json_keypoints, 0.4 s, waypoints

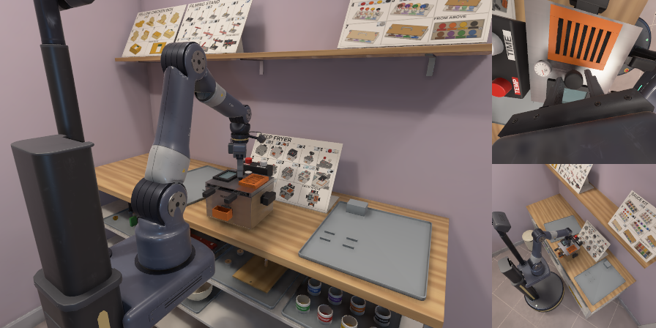R 478 46 185, 0 0 -100, -84 -55 0, 42. Base. Camera -376 -580 563, 78 55 -31, 57 -82 0
{"arm": {"points": [478.0, 45.9, 305.5, 504.1, 62.7, 185.5, 452.3, 28.6, 185.5]}, "base": [0.0, 0.0, 0.000]}

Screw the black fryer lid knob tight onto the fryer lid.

{"arm": {"points": [478.1, 46.3, 305.4, 482.0, 77.0, 185.4, 474.8, 15.3, 185.4]}, "base": [0.0, 0.2, 0.000]}
